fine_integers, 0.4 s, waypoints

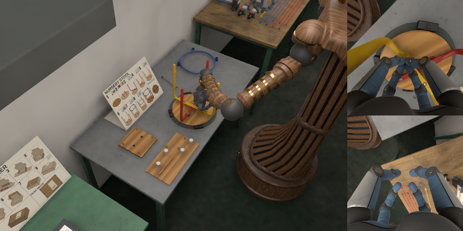R 539 -486 389, 0 0 -100, 43 -90 0, 40, tips 0 -30 179, 30 0 179, 0 30 179, -29 0 178. L 542 347 74, 0 0 -100, -16 99 0, 6, tips 0 13 179, 13 0 179, 0 -13 179, -13 0 180. Base. Camera -42 1617 1579, 35 -55 -75, -84 -54 1
53910,-48627,38889,-30623,-6926,15,3990,0,-2980,17858,2997,-19,17870,-9,2970,17851,-2926,-12,17846,54230,34674,7410,2493,-31308,70,639,0,1312,17927,1320,23,17907,5,-1287,17912,-1320,-29,17956,0,0,0

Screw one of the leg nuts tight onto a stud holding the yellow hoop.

53941,-48628,38832,-30618,-6927,15,4000,0,-2984,17856,3010,-19,17867,-8,2980,17847,-2938,-6,17843,54234,34678,6825,-5581,-30884,58,0,0,1125,17828,1016,-1,17891,55,-1036,17819,-1135,-9,17763,-1,17,4
